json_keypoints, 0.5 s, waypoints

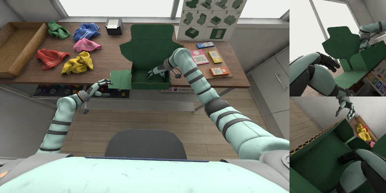R 516 -59 773, 1 3 -100, 5 100 3, 81, tips 13 -11 103, 18 89 104, 3 90 105. L 411 216 805, 30 -69 -66, -70 31 -65, 57, tips 13 -6 105, 18 -75 106, 3 -75 105. Base. Head 2 55. Camera 150 2 1295, 41 2 -91, 3 -100 0
{"right": {"points": [514.6, -62.6, 892.5, 513.7, -109.0, 770.9, 518.8, -8.5, 774.2], "thumb": [12.7, -10.8, 103.0], "index": [18.1, 89.4, 104.1], "middle": [3.3, 89.7, 105.1]}, "left": {"points": [374.8, 299.3, 883.6, 384.4, 228.3, 779.9, 438.1, 204.7, 829.4], "thumb": [13.0, -5.8, 105.3], "index": [17.7, -75.4, 105.9], "middle": [3.2, -75.0, 105.3]}, "base": [0.0, 0.0, 0.000], "head": [0.028, 0.967]}

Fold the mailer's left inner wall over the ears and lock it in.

{"right": {"points": [515.7, -59.5, 881.2, 513.4, -105.9, 761.2, 518.3, -13.4, 761.1], "thumb": [13.5, -5.6, 104.0], "index": [18.2, 89.0, 104.2], "middle": [1.8, 89.7, 107.1]}, "left": {"points": [296.5, 286.4, 813.7, 372.3, 239.3, 723.6, 405.6, 224.0, 797.1], "thumb": [13.0, -1.6, 104.4], "index": [17.7, -76.5, 104.8], "middle": [3.2, -76.7, 105.2]}, "base": [-0.1, 0.1, 0.000]}
